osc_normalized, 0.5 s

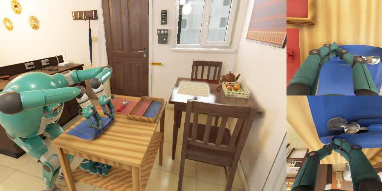R 567 -93 822, 37 -1 -93, 1 100 0, 0, tips 0 -5 145, 12 6 148, -12 6 146. L 572 64 824, 38 0 -92, -2 -100 -1, 0, tips 0 11 145, 12 0 146, -12 -1 145. Base. Camera 1064 -749 1356, -28 88 -39, 95 30 -1

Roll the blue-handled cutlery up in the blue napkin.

[-0.080, 0.006, -0.009, 0.003, -0.138, -0.008, 1.00, 0.000, 0.000, 0.000, 0.000, 0.000, 0.000, 0.000, 0.000, 0.000, -0.088, -0.007, -0.017, -0.013, -0.136, 0.005, 0.99, 0.000, 0.000, 0.000, 0.000, 0.000, 0.000, 0.000, 0.000, 0.000, 0.000, 0.000, 0.000]
